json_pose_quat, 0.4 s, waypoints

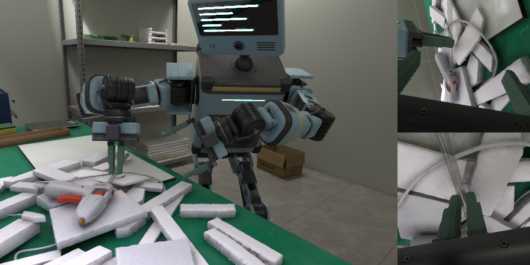R 550 -436 61, 26 -3 -96, 10 100 0, 9. L 547 -278 97, -4 -89 -46, 24 44 -87, 110. Camera 1255 -323 337, -96 14 -24, 13 99 3
{"right": {"position": [0.550, -0.436, 0.061], "rotation": [0.134, 0.048, 0.990, -0.007], "gripper": 0.009}, "left": {"position": [0.547, -0.278, 0.097], "rotation": [0.047, 0.113, 0.847, -0.517], "gripper": 0.110}}

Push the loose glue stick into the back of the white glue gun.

{"right": {"position": [0.578, -0.439, 0.060], "rotation": [0.133, 0.052, 0.990, -0.008], "gripper": 0.000}, "left": {"position": [0.546, -0.278, 0.098], "gripper": 0.070}}
